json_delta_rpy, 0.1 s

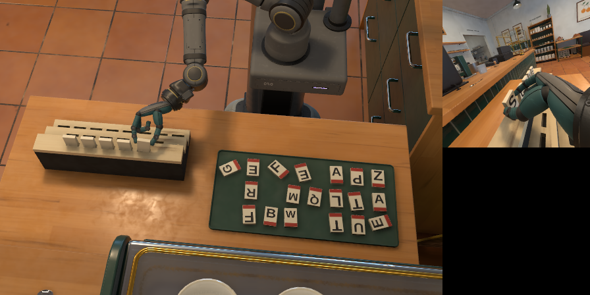R 475 -358 152, 90 -6 -42, -1 -99 12, 18, tips 12 18 104, 13 60 105, 6 37 52. Base. Camera 1171 -79 1334, -51 -6 -86, -10 99 -1

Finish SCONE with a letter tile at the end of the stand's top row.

{"arm": {"position": {"x": -0.1, "y": -1.4, "z": -1.6}, "rotation": {"roll": 1.4, "pitch": -0.2, "yaw": 0.0}, "grip": 0.04}}
